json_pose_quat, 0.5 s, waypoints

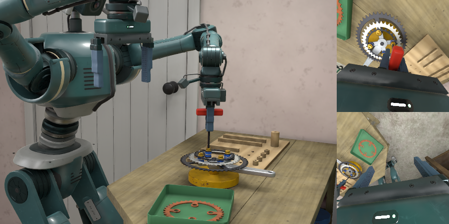R 435 -400 1206, 0 1 -100, -39 -92 0, 110. L 449 80 1009, 1 0 -100, -44 90 0, 18. Base. Camera 945 -1261 1339, -42 89 -20, 90 43 1
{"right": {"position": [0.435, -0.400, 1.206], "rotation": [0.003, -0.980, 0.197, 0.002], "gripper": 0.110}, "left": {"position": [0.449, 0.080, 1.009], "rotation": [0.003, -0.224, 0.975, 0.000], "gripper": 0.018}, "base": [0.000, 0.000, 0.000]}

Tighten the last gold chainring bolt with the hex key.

{"right": {"position": [0.436, -0.399, 1.206]}, "left": {"position": [0.452, 0.079, 1.023], "rotation": [0.001, -0.314, 0.949, 0.002], "gripper": 0.000}, "base": [-0.001, 0.000, 0.000]}
